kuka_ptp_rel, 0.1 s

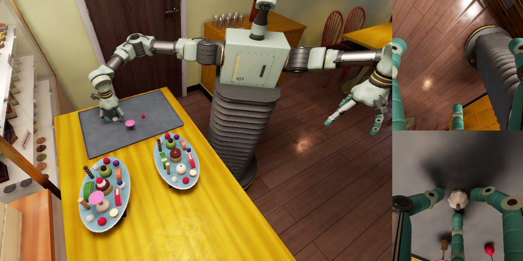R joints 101 105 -112 89 -121 95 -2, 235 -677 25, 0 0 -100, -74 67 0, 42, tips 0 -29 147, 25 14 146, -25 14 147. L joints 130 59 -102 112 -109 129 -62, 392 310 311, 0 0 -100, 35 -94 0, 142, tips 0 82 147, 71 -41 147, -71 -41 147. Torso joints 335. Base. Camera 939 -186 766, -67 -4 -74, -11 99 4

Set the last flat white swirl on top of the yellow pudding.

R: PTP_REL {A1 0.00, A2 -0.16, A3 -0.23, A4 -0.19, A5 0.20, A6 -0.30, A7 0.09}
R: GRIP(42.3)
